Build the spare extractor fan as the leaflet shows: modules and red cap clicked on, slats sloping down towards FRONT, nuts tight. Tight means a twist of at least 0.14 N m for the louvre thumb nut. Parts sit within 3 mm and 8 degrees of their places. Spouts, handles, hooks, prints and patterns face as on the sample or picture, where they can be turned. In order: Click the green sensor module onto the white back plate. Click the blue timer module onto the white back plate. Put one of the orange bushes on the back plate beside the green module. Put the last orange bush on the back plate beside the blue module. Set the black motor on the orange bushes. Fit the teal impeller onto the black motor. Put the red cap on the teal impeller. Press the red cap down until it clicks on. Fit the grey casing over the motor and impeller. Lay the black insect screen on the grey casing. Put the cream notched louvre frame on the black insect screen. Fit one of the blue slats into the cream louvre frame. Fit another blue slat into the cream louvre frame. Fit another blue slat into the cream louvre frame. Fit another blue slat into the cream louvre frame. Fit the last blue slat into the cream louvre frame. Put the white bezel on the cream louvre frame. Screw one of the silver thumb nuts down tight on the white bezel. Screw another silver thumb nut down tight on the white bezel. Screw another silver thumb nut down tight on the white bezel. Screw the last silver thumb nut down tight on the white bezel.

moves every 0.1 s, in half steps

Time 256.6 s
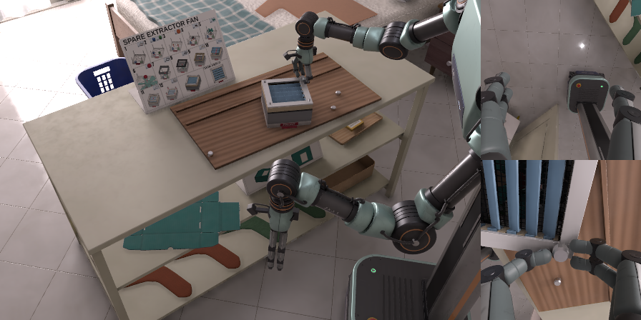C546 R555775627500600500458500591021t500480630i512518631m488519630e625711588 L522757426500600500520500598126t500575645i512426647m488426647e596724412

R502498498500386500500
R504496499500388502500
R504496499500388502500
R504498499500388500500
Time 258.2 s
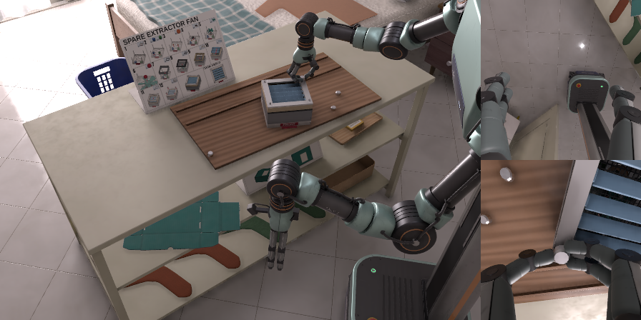C546 R556776627500600499408499460011t500484629i512512630m488514630e625711588 L522757426500600500520500598126t500575645i512426647m488426647e596724412

Ri500490495m500489494
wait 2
R502496498502506500500t500514492i500489494m500488493
R502496498502512500500
R502496498500512500500
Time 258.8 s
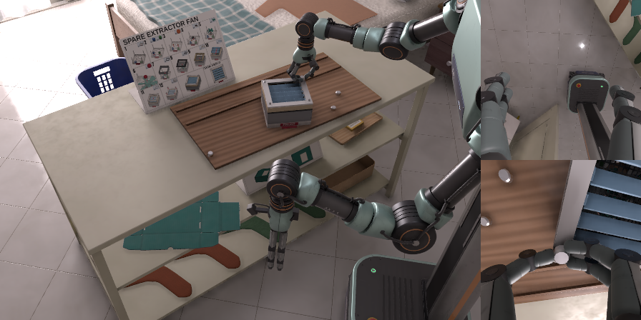C546 R555776627500600500407500464011t500484629i512511630m488514631e625711588 L522757426500600500520500598126t500575645i512426647m488426647e596724412

R502496498500512500500m500487493
R502498500500514500500t500516490i500488493m500485492
R502496500500514500500t500518489i500487492m500484491
R502496500500514498500m500484490
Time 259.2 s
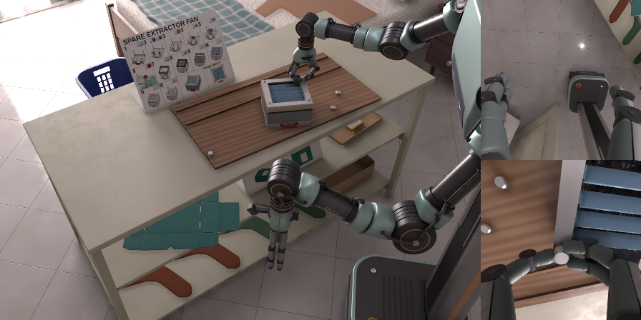C546 R555776627499600499404499473011t500484629i512510630m488514631e625711588 L522757426500600500520500598126t500575645i512426647m488426647e596724412

R502498500500514498500t500518488
Rm500483490
hold
R502496500502502500500
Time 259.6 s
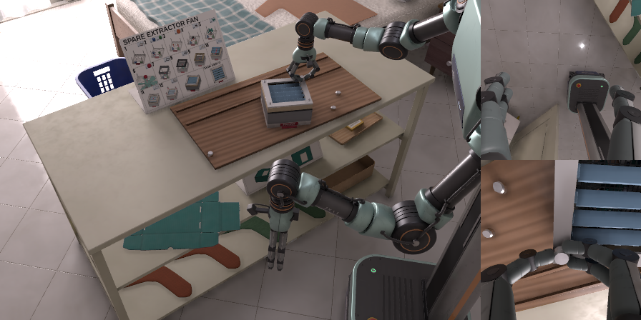C546 R555776627500600499402499478010t500485629i512509630m488514631e625711588 L522757426500600500520500598126t500575645i512426647m488426647e596724412

hold
hold
R502498500500504500500
R502498500500510500500
